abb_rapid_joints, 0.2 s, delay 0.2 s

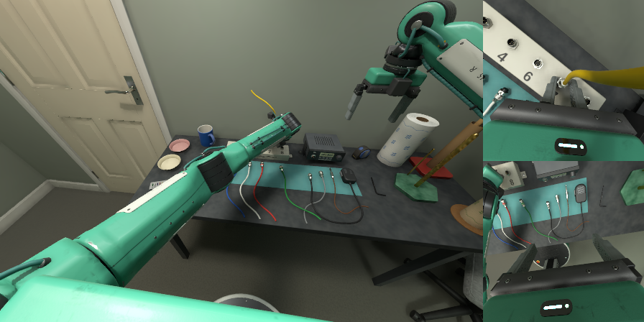R joints 96 46 -69 88 -87 115 -136, 621 -309 349, 0 0 -100, 0 -100 0, 110. L joints 72 -15 -61 31 24 -81 73, 820 -55 60, 44 24 -86, 49 -87 0, 25. Torso joints 563. Camera 138 7 598, 71 9 -70, 12 -99 0
T_ROB_R: MoveAbsJ [96.1,45.6,-69.0,87.8,-86.5,115.3,-136.2], vmax, fine, tool0;
T_ROB_R: g_MoveTo 110.0;
T_ROB_L: MoveAbsJ [71.6,-14.9,-61.4,31.3,23.8,-80.6,73.0], vmax, fine, tool0;
T_ROB_L: g_MoveTo 25.2;
Set_torso [562.8];

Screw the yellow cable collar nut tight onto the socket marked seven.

T_ROB_L: MoveAbsJ [71.6,-14.8,-61.4,31.5,24.0,-80.7,72.5], vmax, fine, tool0;
T_ROB_L: g_MoveTo 15.2;
